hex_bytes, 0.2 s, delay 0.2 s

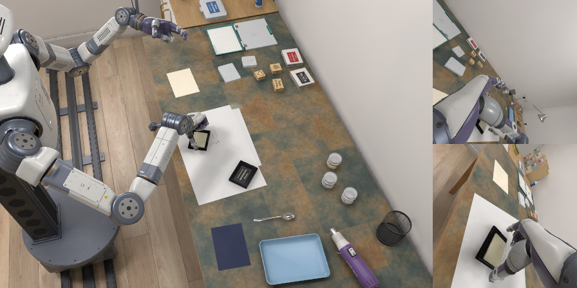R -73 1280 965, 34 94 -6, 16 0 99, 71, tips 15 -12 123, 15 104 124, 6 43 74, -10 40 66, -22 39 60. L -175 1024 1225, 40 -17 -90, -89 -28 -35, 96, tips 15 12 123, 23 -106 124, 6 -106 125, -10 -40 66, -21 -39 60. Base. Camera 1321, 0 81 58, 100 1 0

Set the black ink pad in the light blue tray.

80581C827800800800430800800800800800800800800800800800800800800800800800800800800800000800800800800800800800800800800800800800800800800800800
